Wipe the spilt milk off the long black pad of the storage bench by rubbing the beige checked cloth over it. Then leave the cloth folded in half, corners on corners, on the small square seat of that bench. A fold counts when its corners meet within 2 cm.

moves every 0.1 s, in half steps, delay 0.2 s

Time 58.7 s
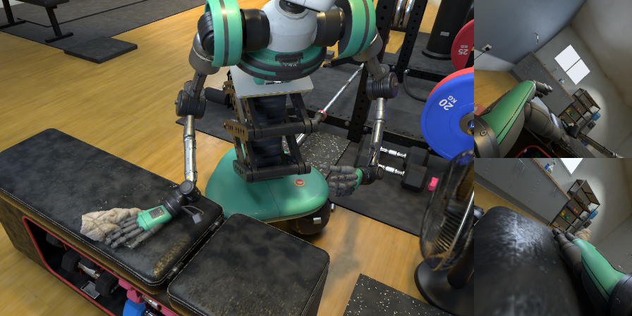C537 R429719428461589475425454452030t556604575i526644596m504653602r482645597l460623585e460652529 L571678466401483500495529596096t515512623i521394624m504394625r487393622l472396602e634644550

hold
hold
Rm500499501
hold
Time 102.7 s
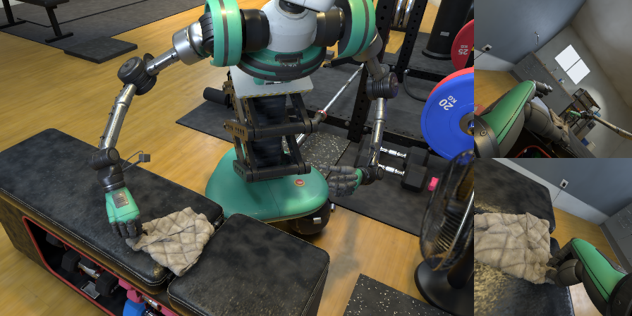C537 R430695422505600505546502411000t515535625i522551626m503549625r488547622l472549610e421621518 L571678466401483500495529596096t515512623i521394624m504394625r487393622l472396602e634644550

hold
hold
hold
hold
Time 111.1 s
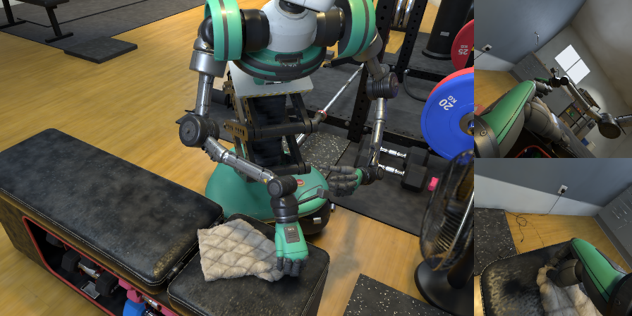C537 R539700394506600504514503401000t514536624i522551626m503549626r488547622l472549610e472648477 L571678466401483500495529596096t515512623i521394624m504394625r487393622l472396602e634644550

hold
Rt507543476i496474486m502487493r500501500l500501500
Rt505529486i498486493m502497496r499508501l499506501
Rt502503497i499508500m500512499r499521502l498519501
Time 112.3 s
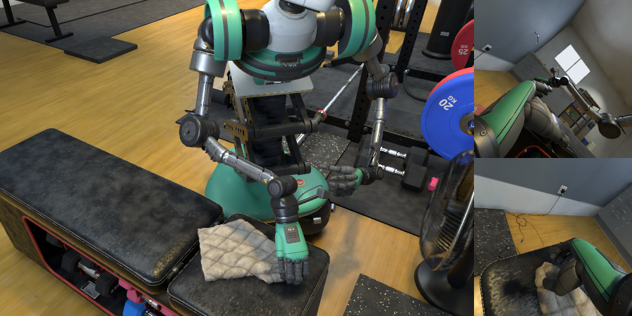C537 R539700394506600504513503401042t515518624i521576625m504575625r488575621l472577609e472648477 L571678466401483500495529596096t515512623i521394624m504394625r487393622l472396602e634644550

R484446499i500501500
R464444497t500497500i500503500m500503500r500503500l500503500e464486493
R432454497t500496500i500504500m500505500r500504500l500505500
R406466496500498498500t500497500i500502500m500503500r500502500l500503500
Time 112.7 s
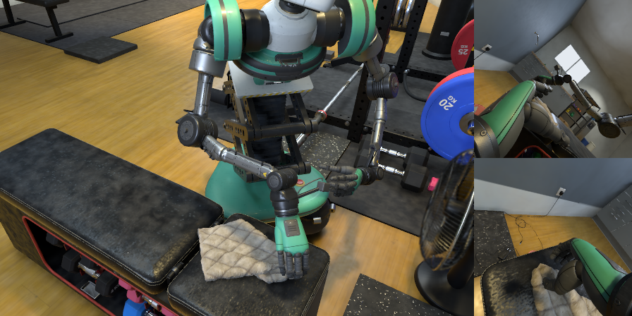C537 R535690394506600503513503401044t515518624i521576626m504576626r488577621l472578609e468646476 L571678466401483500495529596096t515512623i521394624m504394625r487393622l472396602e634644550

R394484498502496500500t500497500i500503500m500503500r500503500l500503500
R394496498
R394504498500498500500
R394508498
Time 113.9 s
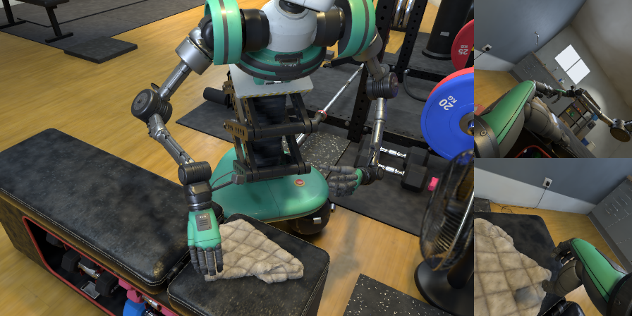C537 R486688393507600504517503401052t515514624i521580626m504581626r487581621l472583609e436634489 L571678466401483500495529596096t515512623i521394624m504394625r487393622l472396602e634644550

R500500500 L496496492502498494500t500499500i500501500r500501500l500501500
L491492482503496486500t500498501i500502501m500503500r500503500l500502501
L487488469507496478500t500495501i500503501m500502500r500503500
R500500500 L482486459509494470500i500504501m500502500
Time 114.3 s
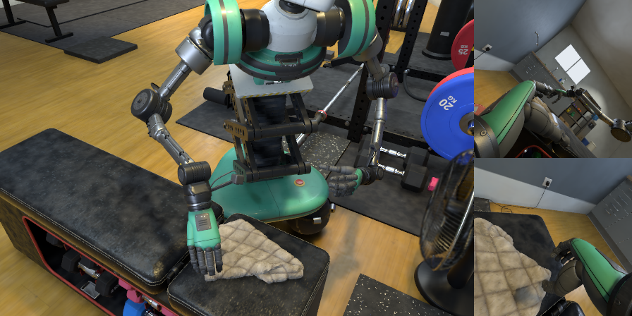C537 R486688393507600504517503401052t515514624i521580626m504581626r487581621l472583609e436634489 L570678464401488499495528596096t515511623i521396625m504394625r487394622l472397603e635643551

L480484455511492466500t500495501i500503501r500503500l500502501
R500502500 L480484453511490464500t500491502i500505501m500502500r500505500l500504502
L480484451511490464500t500498500i500503500m500505500l500501501
L478484451511492464500t500497500i500504500m500505500r500505500l500502501
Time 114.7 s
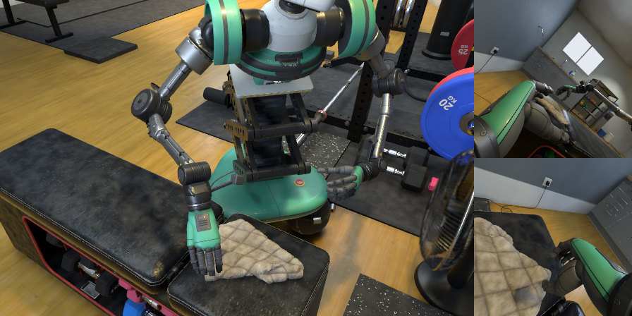C537 R486688393507600504517503401052t515514624i521580626m504581626r487581621l472583609e436634489 L567676456401508494496522597093t515506624i521399626m504396625r488398622l472398604e641639549

R502500500 L478482451511492464500i500502499m500505500l501500500
L476482451511492464500t500497500i500501500m500501500r500504500l500503502
R500500500 L478484453511490466500t500481501i500509501m500506500r500503500l500504502
L482484457511490468500t500498500i500503500m500505500r500503500l500499500
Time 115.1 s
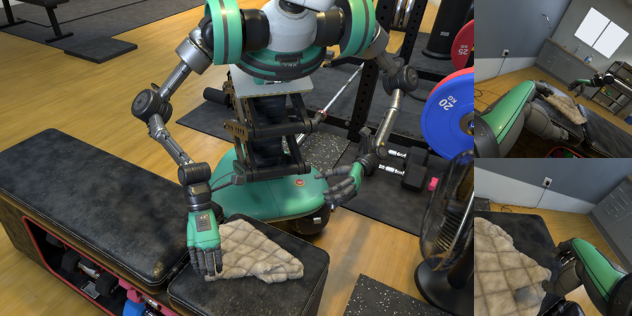C537 R486688393507600504517503401052t515514624i521580626m504581626r487581621l472583609e437634489 L562674445407534490496516599084t515502625i521404626m504402625r488403622l472400605e649632538

R500500500 L482484457509492468500t500500499i500502499m500505500r500504500l500502501e526432399
R500502500 L482486453509492468500t500504499i500497499m500501500r500503500l500503501e512436397
L478488453511492466500t500488500i500504501m500504500r500504500l500506502e496440398
L476486451513492463500t500498500i500504500m500504500l500503501e484444399
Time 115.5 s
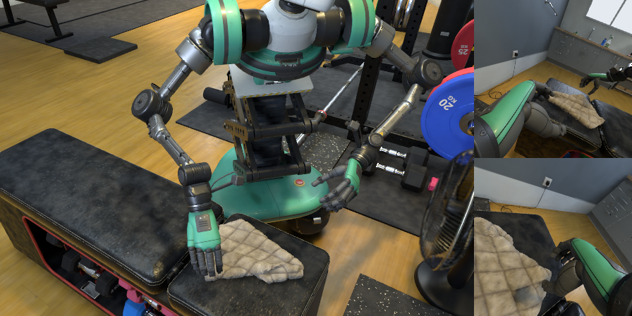C537 R486689393507600504517503401052t515514624i521580626m504581626r487581621l472583609e437635489 L558671435418556488492510599074t515497625i521408625m504407625r488407622l472403606e654619517

R500498500 L474486453512492461500t500491500i500507500r500504500l500504501e472450403
R500502500 L476492457510492462500t500503499i500498499r500502500l500503501e462458409
L474492455510492462500t500500499i500502500m500505500r500505500l500505501
R500502500 L472496453511492464500i500503500
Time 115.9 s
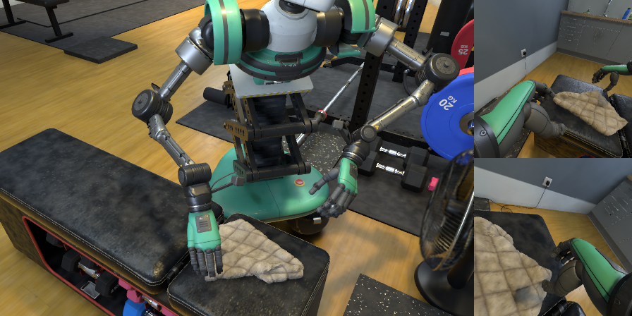C537 R486689393507600504517503401052t515514624i521580626m504581626r487581621l472583609e437635489 L554670425436576489488504599062t515489625i521413626m504411625r488411621l472409608e649608497

R500502500 L464504441511492464500t500499500m500505500r500504500l500503500
R500504500 L453516426513492463500i500500499m500501500
R500506500 L447526418513492463500t500487500i500505500m500503500r500502500l500502500e379486415
R500508500 L447532422511492464500t500498500i500502500r500502500e367492429
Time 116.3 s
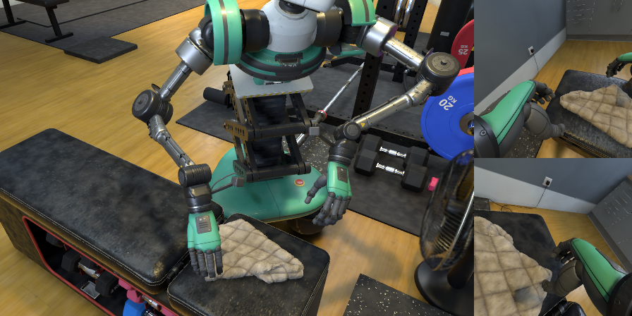C537 R486690393507600504517503401052t515514624i521580626m504581626r487581621l472583609e437635489 L548671414459591492483501599060t515490624i521415626m504416625r488416621l472414609e633604479

R500508500 L451536432509492466500t500498500i500503500m500501500r500503500l500502500
R500508500 L458538444509492468500t500503500i500502500m500502500l500502500
R500510500 L468546457505494476500m500502500
R500514500 L477560469502496488500t500501500e420552507
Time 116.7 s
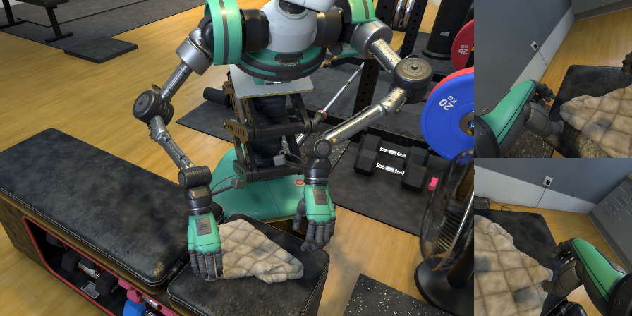C537 R486692393507600504517503401052t515514624i521580626m504581626r487581621l472583609e438635489 L538680397487599500476497597052t515486624i521418625m504417625r488419622l472417609e606604468

R502514502 L487564480e449564518
R500514502500500502500 L498558492e471556521
R500508500 L502540498e487536515
Le494518508
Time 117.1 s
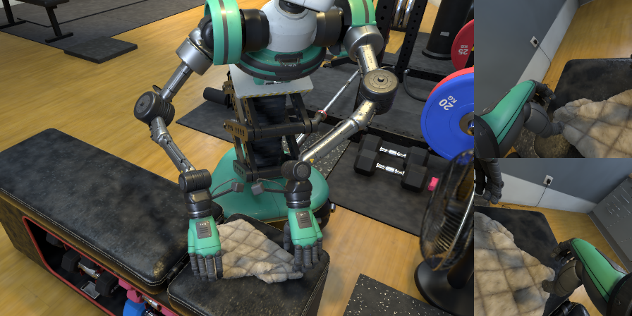C537 R486694393507600504517503401052t515514624i521580626m504581626r487581621l472583609e438636489 L534690393493600501475497597052t515486624i521420625m504419625r488419622l472417609e593614470

R500500500
hold
hold
R500508502 L500510500
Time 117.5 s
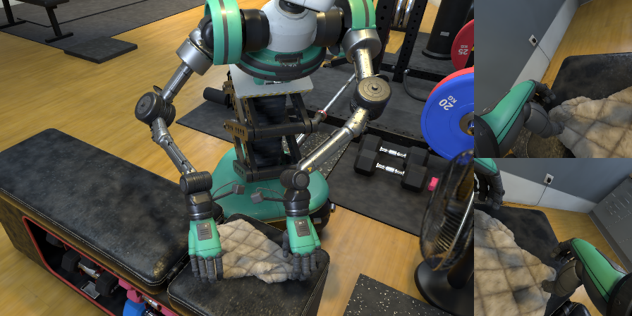C537 R486695393506600504517503401052t515514624i521580626m504581626r487581621l472583609e439636489 L535694393492600501475498597052t515486624i521420625m504419625r488419622l472417609e592616471

R500522504 L500528500
R500530504 L500538500
R500530504 L500536502
R500524502 L500522500
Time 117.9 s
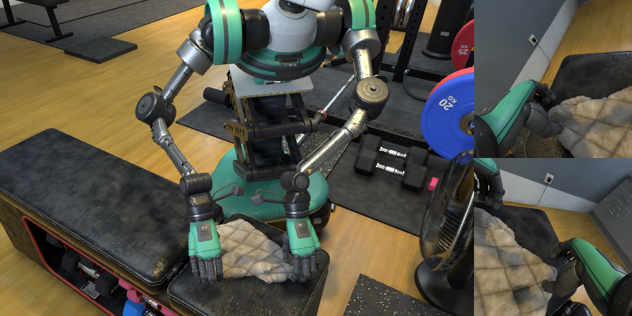C537 R486699393506600504517503401052t515514624i521580626m504581626r487581621l472583609e440638489 L535699393492600501475497597052t515486624i521420625m504419625r488419622l472417609e590618472

R500514502
R500510502
hold
hold
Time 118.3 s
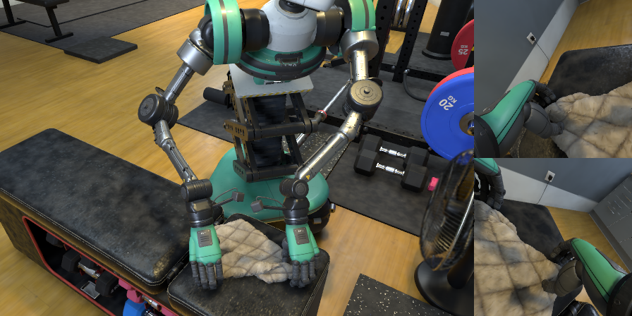C537 R486702393506600504517503401052t515514624i521580626m504581626r487581621l472583609e441638490 L535701393492600501475497597052t515487624i521420625m504420625r488419622l472417609e588619473

hold
Rt500505500i500495500m500495500r500495500l500495500 Lt500495500i500505500m500505500r500505500l500506500
hold
Ri500495500m500495500r500495500 Li500505500r500505500l500506500
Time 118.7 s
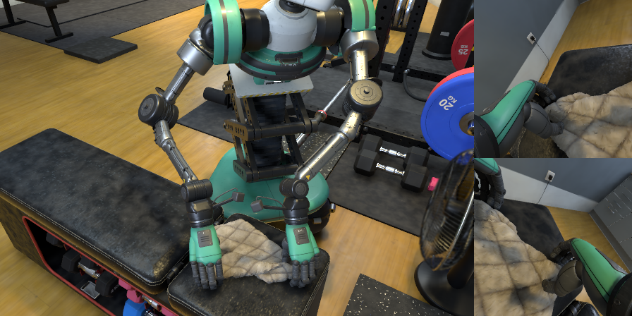C537 R486702394506600504517503401051t515514624i521580626m504581626r487581621l472583609e441638489 L535701393492600501475497597052t515487624i521420625m504419625r488419622l472417609e588619473

Rt500505500i500494500m500494500r500495500l500495500 L502506500i500505500m500505500r500505500l500506500
Ri500494500m500494500r500495500l500495500 Lt500495500i500505500m500505500r500505500l500505500
Rt500501500i500494500m500494500r500495500l500495500 Li500505500m500505500r500505500l500505500
Rt501500500i500494500m500494500r500495500l500495500 L502504500t500495500i500505500m500505500r500505500l500505500
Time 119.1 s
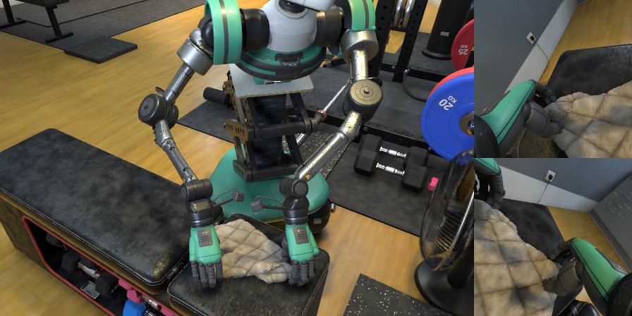C537 R486702394506600504517503401043t515515624i521573626m504573626r488574621l472576609e441638490 L534701393492600501475497597044t515485624i521427625m504425625r488426622l472426609e588619473

Ri500494500m500494500r500495500l500495500 Lt500494500i500505500m500505500r500505500l500505500
Ri500494500m500494500r500495500l501495500 Li500505500m500505500r500505500l500505500
Ri500494500m500494500r500495500l501495500 Lt500498500i500505500m500505500r500505500l500505500
Rt500501500i500494500m500494500r500495500l500495500 L502506498i500505500m500505500r500505500l500505500
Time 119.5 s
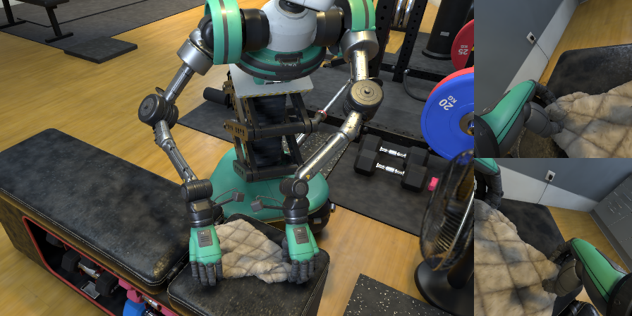C537 R486702394506600504517503401035t515514624i521565626m504565626r488567621l472569609e441638489 L534701393492600501475497597036t515484625i521433625m504433625r488433622l472433609e588619473

Ri500493499m500494499r500495500l500495500 Li500505500m500505500r500505500l500505500
Ri500493499m500494499r500495500l500495500 Li500505500m500505500r500505500l500505500
Ri500494500m500494500r500495500l500495500 Li500505500m500505500r500505500l500505500
R500508500i500496500r500495500l500495500 Li500505500m500505500r500505500l500505500
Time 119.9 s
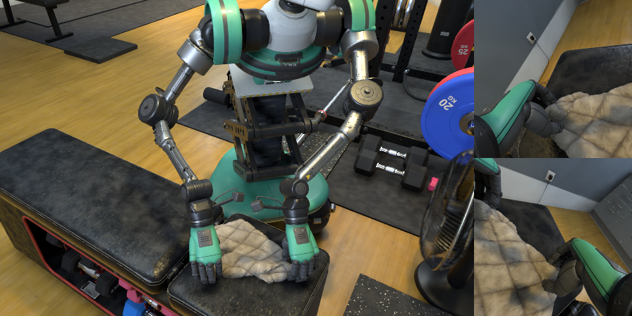C537 R486702394506600504517503401029t515514624i521558625m504559625r488562621l472564609e441638489 L535701393492600501475497597032t515485625i521439625m504438625r488438622l472438609e588619473

Ri500495500m500495500r500495500l500495500 Li500506500m500505500r500505500l500505500
Ri500494499m500494499r500495500l500494500 Li500506500m500505500r500505500l500505500
Rr500495500l500494500 Li500506500m500505500r500505500l501505500
Ri500495499m500495500r500495500l500494500 Li500506499m500505500r500505500l501505500
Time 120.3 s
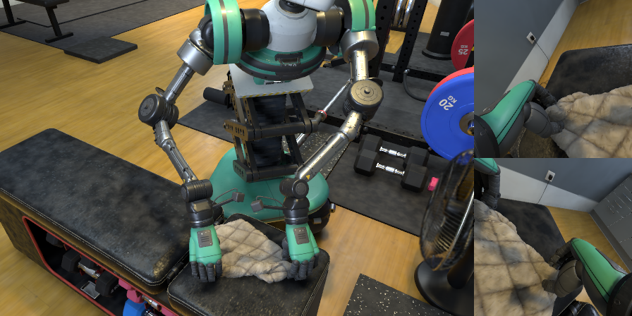C537 R486702393506600504517503401023t515514624i521553626m504553625r488556622l472558609e441638489 L535701393492600501475497597025t515485625i521445626m504444625r488444622l472444609e588619473

Rt502522497i499493497m500497498r500493500l500494500 Li500506498m500505500r500505500l500505500
Rt503539490i498485493m501493496r500495500 Lm500505500r500505500l500503500
Rt506552480i497479488m501490493 Lt501485499i500504499m500502499
R500506498i498482490m501490495 Lt502468492i499511495m500505496
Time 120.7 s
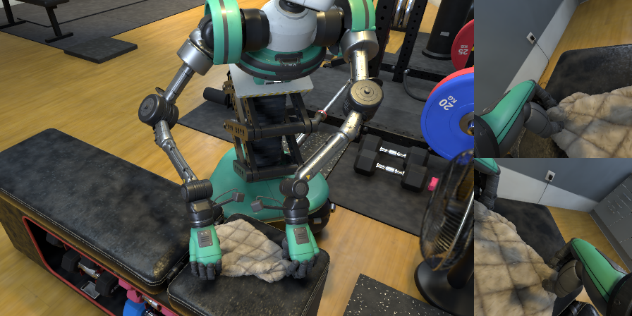C537 R486702394506600504517503401013t515518624i520545624m504547624r487549622l472550610e441638489 L535701393492600501475497597019t515485624i521452625m504450626r488450622l472450609e588619473

Rt505541481i497481489m501490496 L502508498t505453483i498520490m501509494
R500506498t505541481 Lt505453479i497521488m501511494
Rt505542480 L502504498m501511495
Rt505543479 Lt505458480i497521488m499511495
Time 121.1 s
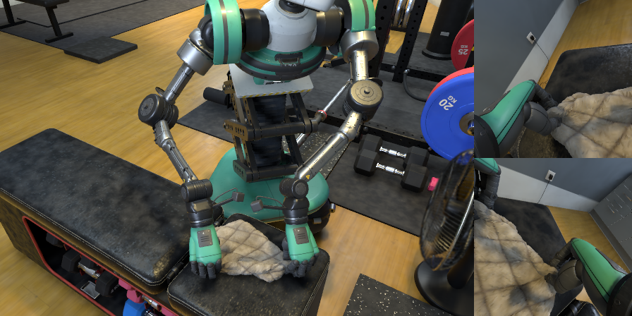C537 R486702394506600504517503401001t515528623i521544623m504544623r487547622l472549609e441638490 L534701393492600501475497597003t515473623i521455624m506453623r488453622l472451609e588620473

Rt505543479 Lt506457479
hold
Lt506456478
Rt505543478 Lm500511493
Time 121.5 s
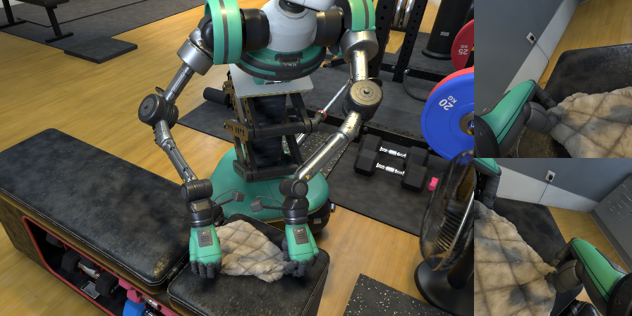C537 R486702394506600504517503401000t516529624i521544624m504544624r487547622l472549609e441638490 L534701393492600501475497597001t515471624i521454624m505454625r488453622l472451609e588620473

hold
R500498498 L504496498
R500480496 L504480498e516502499
R502456492 L504456496e526496497
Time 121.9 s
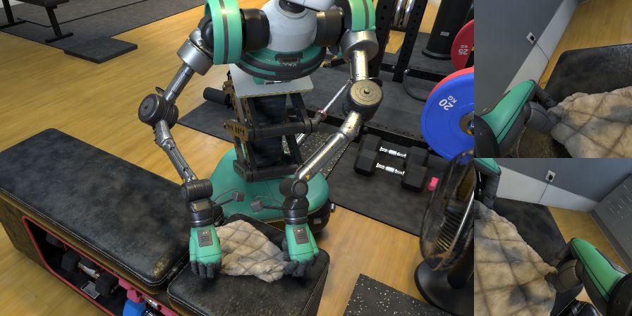C537 R486702394506600504517503401000t516529624i521544624m504544624r487547622l472549609e441638490 L534701393492600501475497597001t515471624i521454624m505454625r488453622l472451609e589620473

R502428490i497479488m502491494 L502430496
R504414490 L502414496
R504410490 L502412498
R504412488 L502414498
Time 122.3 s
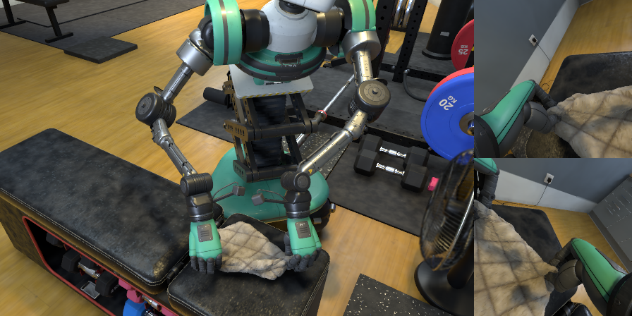C537 R486691392506600504517503401000t516530623i521545624m504544624r487547622l472549609e438635488 L535690392492600500475498597001t515470624i521454624m505454625r488453622l472451609e595617471

R503410486 L502414496e521462485
R503412484500498500500 L502414496e519460485
R505414480 L504414494500502500500e516462487
R507414476502496500500 L504416494500504500500e514464491
